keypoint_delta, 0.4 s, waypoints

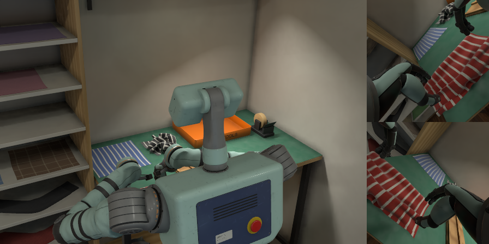R -68 954 1382, -1 100 2, -50 -2 87, 43, tips 12 12 104, 18 67 105, 4 67 105. L -205 954 1299, -1 100 2, 46 2 -89, 42, tips 13 -12 104, 17 -67 105, 3 -67 105. Base. Camera 1013, 1 44 90, 100 -2 0

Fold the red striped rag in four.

R499498493535500478463499518t500479499i500520499m500521500 L496498509499501459503500542t500520500i500481500m500478500 B500500500
